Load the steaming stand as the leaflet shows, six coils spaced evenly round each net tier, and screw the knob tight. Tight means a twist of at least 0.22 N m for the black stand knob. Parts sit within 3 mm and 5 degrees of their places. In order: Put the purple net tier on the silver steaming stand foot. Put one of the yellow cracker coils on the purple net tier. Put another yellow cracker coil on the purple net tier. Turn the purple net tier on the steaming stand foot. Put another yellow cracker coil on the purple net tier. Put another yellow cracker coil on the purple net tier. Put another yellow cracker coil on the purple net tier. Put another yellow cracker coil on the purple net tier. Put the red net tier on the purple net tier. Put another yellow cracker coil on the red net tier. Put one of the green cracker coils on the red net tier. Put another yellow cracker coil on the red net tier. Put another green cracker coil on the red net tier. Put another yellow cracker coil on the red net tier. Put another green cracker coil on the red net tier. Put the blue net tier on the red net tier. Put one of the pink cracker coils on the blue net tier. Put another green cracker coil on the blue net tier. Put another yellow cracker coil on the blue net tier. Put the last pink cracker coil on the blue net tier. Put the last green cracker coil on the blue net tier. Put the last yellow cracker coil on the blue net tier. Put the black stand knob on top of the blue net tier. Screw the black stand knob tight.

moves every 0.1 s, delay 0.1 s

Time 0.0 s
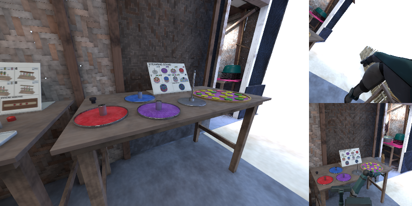C518 R612494278545588518585452523096t515488623i521606624m504606625e530543247 E505518

hold
R500499500
R500497500e500497500
R500493500e499493500
R500490500e499489500
R500487500e499487500
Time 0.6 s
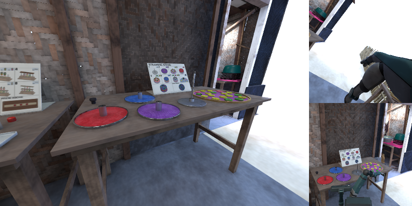C518 R612494278545588518585452523096t515488623i521606624m504606625e530543247 E505518

R500484500e499484500
R500481500e500481500
R500478500e503479501
R501475500e507478502
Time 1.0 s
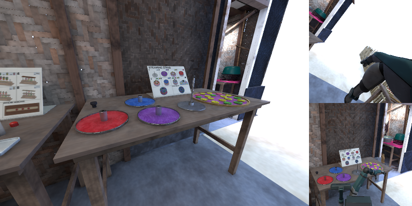C518 R612494278545588518585452523096t515488623i521606624m504606625e530543247 E505518

R501475500e506478502
R500478500e502479501
R499480500e499480500
R500480500e499480500
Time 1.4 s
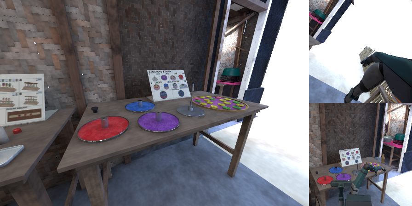C518 R612492278545588518585452523096t515488623i521606624m504606625e533543248 E505518

R500480500e499479500
R500480500e500479500
R500479500e501480500
R501479500e500479500
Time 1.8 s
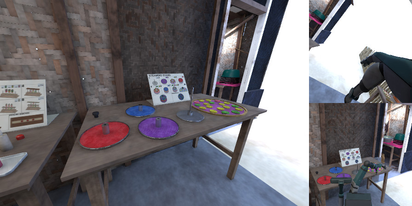C518 R612492278545588518585452523096t515488623i521606624m504606625e532543247 E505518

R501479500e499479500
R500478500e501479500
R500479500e500480500
R500480500e499480499
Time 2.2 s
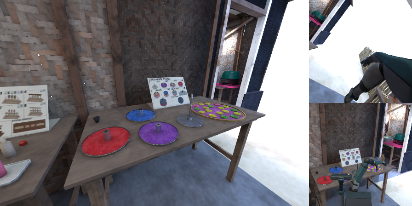C518 R612492278545588518585452523096t515488623i521606624m504606625e533543248 E505518

R500480500e498480499
R500479500e500479500
R500479500e500479500
R500479500e499479500
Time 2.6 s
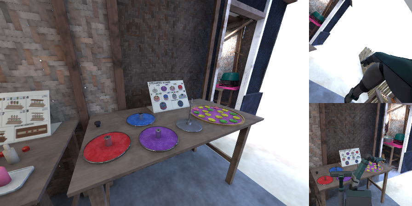C518 R612492278545588518585452523096t515488623i521606624m504606625e533543248 E505518

R500478500e501479500
R500479500e501479500
R500480500e500480500
R500480500e499480500
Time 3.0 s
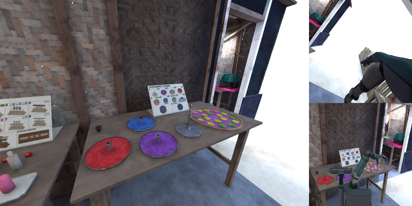C518 R612492278545588518585452523096t515488623i521606624m504606625e533543248 E505518

R500480500e498479499
R500479500e499479500
R500480500e499479500
R501479500e500479500
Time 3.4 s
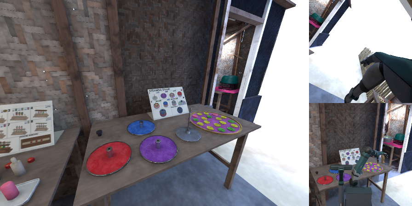C518 R612492278545588518585452523096t515488623i521606624m504606625e533543248 E505518

R500478500e501479500
R500478500e501479500
R500479500e500479500
R500480500e499479500
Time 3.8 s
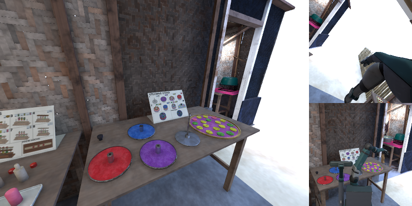C518 R612492278545588518585452523096t515488623i521606624m504606625e533543248 E505518

R500481500e498480499
R500479500e500480500
R500479500e501479500
R501480500e500480500
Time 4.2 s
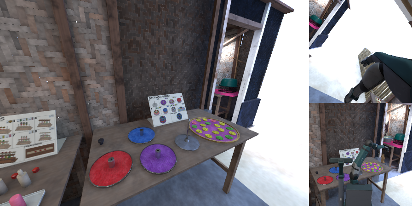C518 R612492278545588518585452523096t515488623i521606624m504606625e533543248 E505518

R500480500e499480500
R500480500e498480499
R500480500e498479499
R500481500e497479499
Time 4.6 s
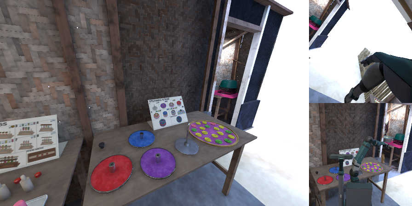C518 R612492278545588518585452523096t515488623i521606624m504606625e532543247 E505518

R500483500e494481498
R500486500e493483498
R500490500e496488499
R500493500e499493500
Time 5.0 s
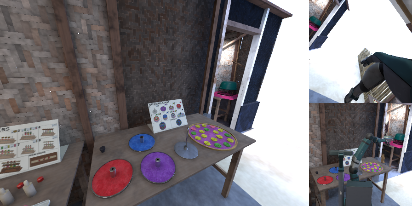C518 R612494278545588518585452523096t515488623i521606624m504606625e530543247 E505518

R500496500e501497500
hold
hold
E502503
E512521
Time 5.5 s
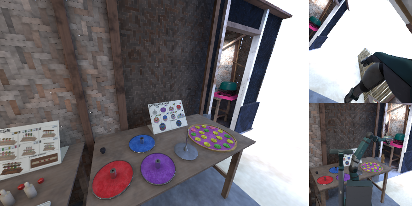C518 R612494278545588518585452523096t515488623i521606624m504606625e530543247 E505518

E528552
E546584
E557605
E558607
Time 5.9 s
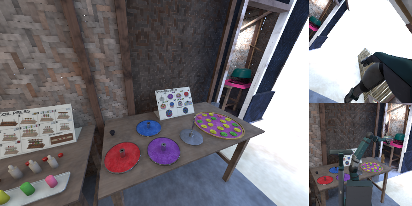C528 R616490268546588514587452515096t515488623i521606624m504606625e532539245 E511528

E547588
E530555
hold
hold
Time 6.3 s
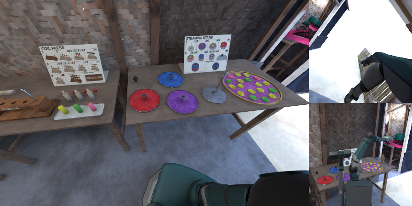C551 R622481246548588503588452496096t515488623i521606624m504606625e535531242 E523551

hold
hold
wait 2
R500499500
R500496500e500496500
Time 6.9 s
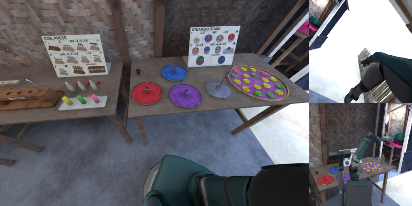C553 R622481245548588503588452494096t515488623i521606624m504606625e535530242 E524553

R500490500e500490500
R500484500e499483500
R501478500e502479500
R501474500e507477500
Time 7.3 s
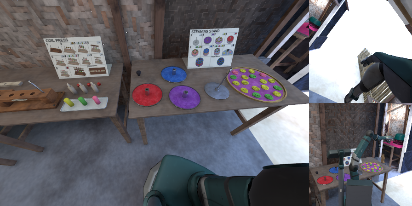C553 R622481245548588503588452494096t515488623i521606624m504606625e535531242 E524553

R500474500e507478500
R500478500e503479500
R500479500e500480500
R500480500e500480500
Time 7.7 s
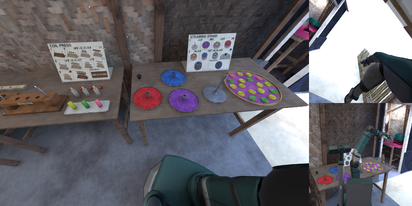C553 R622479245548588503588452494096t515488623i521606624m504606625e538531242 E524553

R500479500e501480500
R500479500e500480500
R500480500e499479500
R500481500e497480500
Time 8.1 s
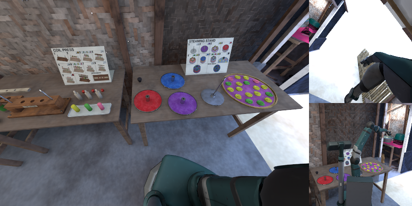C553 R622479245548588503588452494096t515488623i521606624m504606625e538531242 E524553

R500481500e498480500
R500480500e500480500
R500480500e500480500
R501482500e497480500
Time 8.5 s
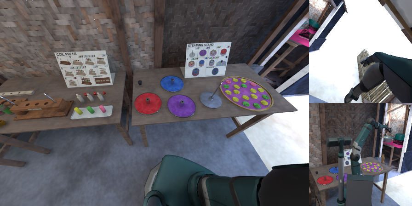C553 R622479245548588503588452494096t515488623i521606624m504606625e538531242 E524553

R500486500e490481500
R500492500e491489500
hold
hold
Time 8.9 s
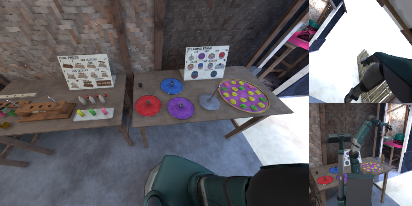C553 R623481245548588503588452494096t515488623i521606624m504606625e535530242 E524553

hold
hold
hold
R500500500 B500500497
B500500489
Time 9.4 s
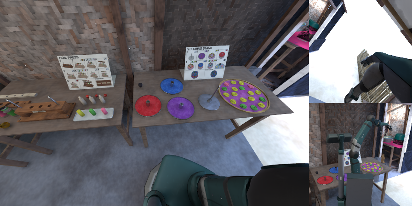C553 R623481245548588503588452494096t515488623i521606624m504606625e535530242 E524553

B500500478
B500500467
B500500457
B500500448
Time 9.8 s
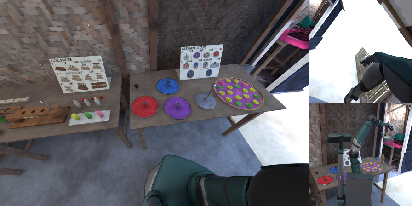C553 R622481245548588503588452494096t515488623i521606624m504606625e535530242 E524553

B500500440
R500500499 B500500433
B500500427
B500500424
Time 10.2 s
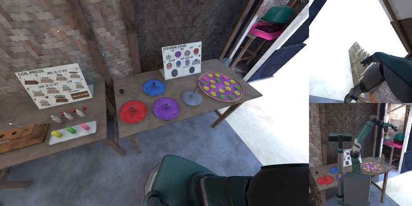C553 R622481244548588502588452494096t515488623i521606624m504606625e535530242 E524553

B500500421
B500500420
B500500421
B500500423
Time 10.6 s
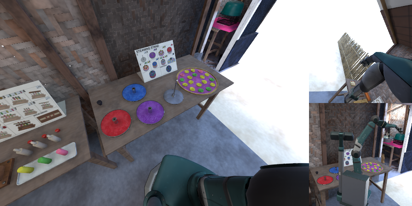C553 R622481244548588502588452494096t515488623i521606624m504606625e535530242 E524553

B500500427
B500500432
B500500438
B500500446
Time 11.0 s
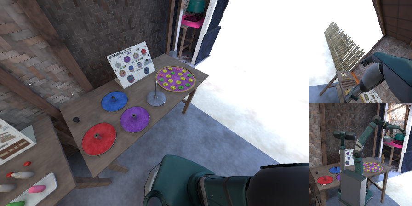C553 R622481244548588502588452494096t515488623i521606624m504606625e535530242 E524553

B500500455
B500500465
B500500476
B500500487
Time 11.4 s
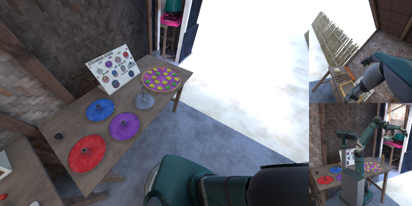C553 R622481244548588502588452494096t515488623i521606624m504606625e535530242 E524553

R500499501 B502500496
B508500500
R501500501 B518500501
B529500501
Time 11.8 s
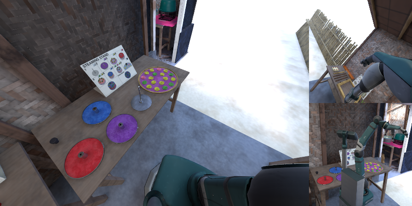C552 R622481245548588503588452494096t515488623i521606624m504606625e535530242 E524553

B539500500
B547500500
B554500500
B560500501
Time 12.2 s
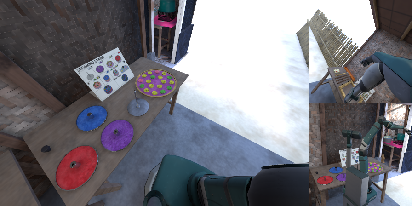C553 R622481245548588503588452494096t515488623i521606624m504606625e535530242 E524553

B564500501
B568500500
B568500500
B568500500
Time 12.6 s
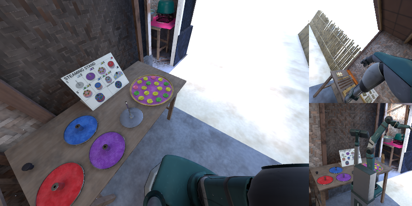C553 R622481245548588503588452494096t515488623i521606624m504606625e535530242 E524553

B566500500
B562500500
B557500501
B550500501
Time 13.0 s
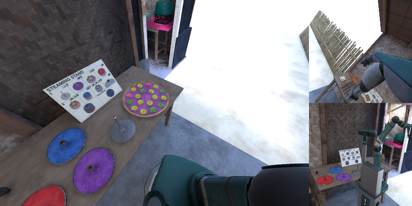C553 R622481245548588502588452494096t515488623i521606624m504606625e535530241 E524553

B542500500
B533500500
B523500500
B513500500
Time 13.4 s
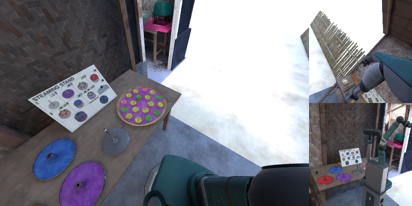C553 R623481245548588502588452494096t515488623i521606624m504606625e535530241 E524553

B504500502
B500500509
B499500521
B500500533
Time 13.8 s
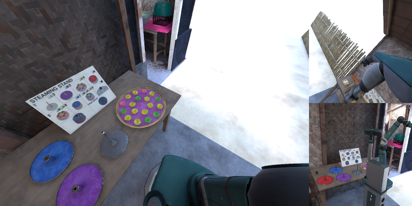C553 R622481245548588503588452494096t515488623i521606624m504606625e535530242 E524553

R500500501 B500500543
B500500552
B500500560
B500500568
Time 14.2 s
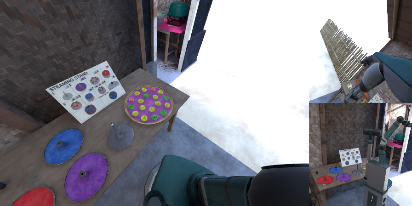C553 R622481245548588503588452494096t515488623i521606624m504606625e535530242 E524553

B500500573
R500500500 B500500576
B500500578
B500500578
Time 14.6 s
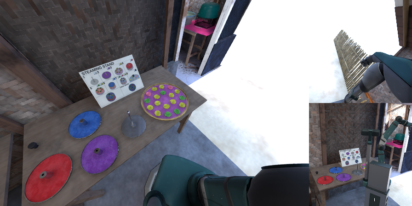C553 R622481245548588503588452494096t515488623i521606624m504606625e535530242 E524553

B500500577
B500500574
B500500568
B500500561
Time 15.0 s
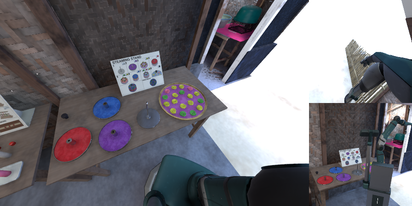C553 R622481245548588503588452494096t515488623i521606624m504606625e535530242 E524553

B500500553
B500500544
B500500534
B500500522
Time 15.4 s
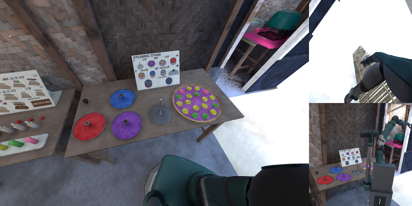C553 R622481245548588503588452494096t515488623i521606624m504606625e535530242 E524553

B500500511
hold
hold
R506504508499497501500t500502501i500498501m500498500 B500500500
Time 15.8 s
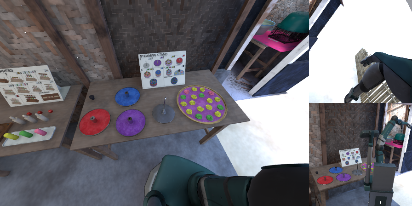C553 R622481245548588503588452494096t515488623i521606624m504606625e535530242 E524553

R513508517499493501500t500511501i500488501m500488500
R520512527498489502500m500488500
R523516537498486502500t500513500i500488500m500488500
R523521548498483502500t500512500i500490500m500488500
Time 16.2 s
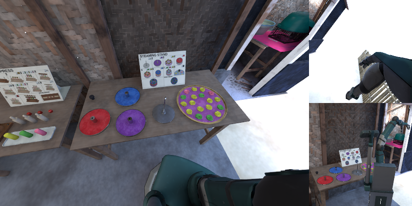C553 R627484251546589506589454504083t515497624i521595626m504596625e537530240 E524553

R520524557498481503500t500505500i500497500m500498500
R514526562499481503500t501518500i500488500m500493500
R509528565500481503500t500506500i500498500m500498500
R501528565500482502500t501516498i500490499m500493499
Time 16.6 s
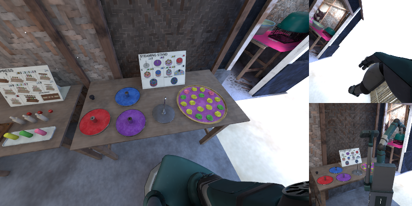C553 R636494273540591514586458528062t515509625i521586626m504588625e540529238 E524553

R494529565501483503500t499494500i500503500m500499500
R488530564501484503500i500503500
R483530563501484503500
R477531561502485504500t500496500
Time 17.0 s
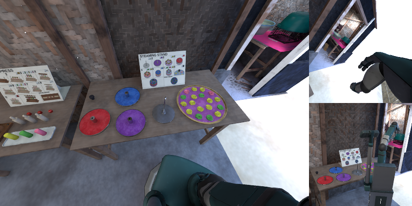C553 R635507300532592522578462549055t515513624i521583626m504584625e543529235 E524553

R472532558502486505500
R467532555502486505500
R463532552503487505500
R459533549503488505500
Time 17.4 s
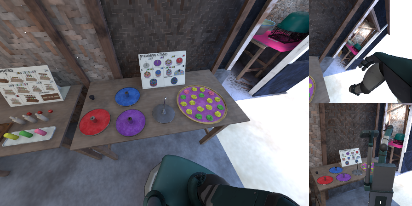C553 R624520324521594528569465564060t515509625i521584626m504584625e545529234 E524553

R455534546502488506500
R452535541502489506500
R450535538502489506500
R447535533502490507500
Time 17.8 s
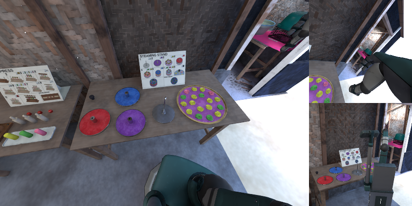C553 R607535343509594533560468574060t515509625i521584626m504584625e546529231 E524553

R445536530502490507500
R444536526502490507500
R443535522501491508500
R441535519501491508500
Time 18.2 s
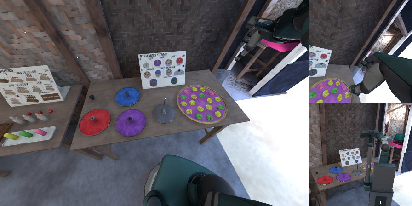C553 R585550356495593536551472581060t515509625i521584626m504584625e548529230 E524553

R440536517500491508500
R439536513500491507500
R439535510500491507500
R439535506499491507500
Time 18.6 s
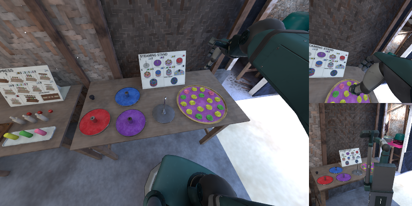C553 R560566363481592534542477588060t515509625i521584626m504584625e551529231 E524553

R438536504499491507500
R438535500499491507500
R437535497498491507500
R437535494497491507500
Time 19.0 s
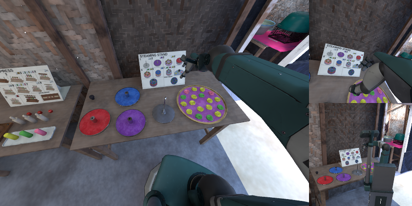C553 R535581364468590529532481593060t515509625i521584626m504584625e553529234 E524553

R438535491497491507500
R439534487497491507500
R439534484497491506500
R440534482497491506500
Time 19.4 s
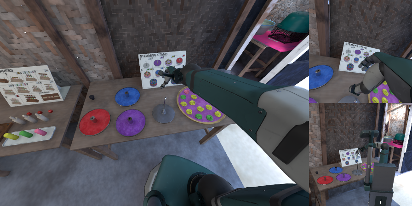C553 R510596361457588521522488597060t515509625i521584626m504584625e552528241 E524553

R441535479497492506500
R445537476496492506500
R448540475496492505500
R454545476496493504500
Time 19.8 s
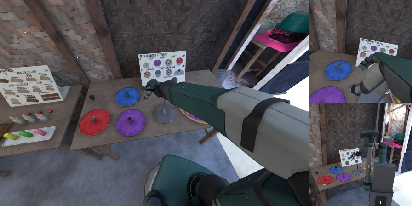C553 R486611352449585511510494599060t515509625i521584626m504584625e548529249 E524553

R460549477497494504500
R468553480498495503500
R476555484498496502500
R484552489498498502500
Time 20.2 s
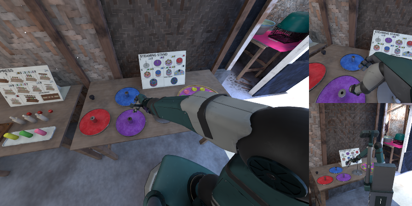C553 R469632343444583502501498600060t515509625i521584626m504584625e539531260 E524553

R491544493
R496532496
R499522498
R500511500
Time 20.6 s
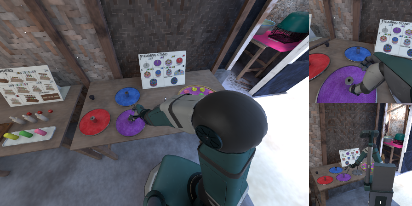C553 R464651340443582499499500600060t515509625i521584626m504584625e529537272 E524553

R500503500
R500500500500500500500
hold
R499501500
R496507500500499500500
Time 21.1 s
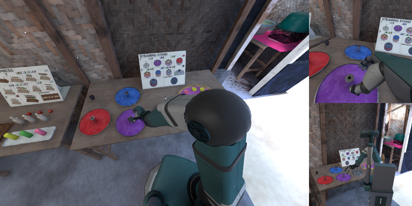C553 R464654340443582499499500600060t515509625i521584626m504584625e527539274 E524553

R491515500500498500500
R486520501500498500500
R484522500500497500500
R487519499
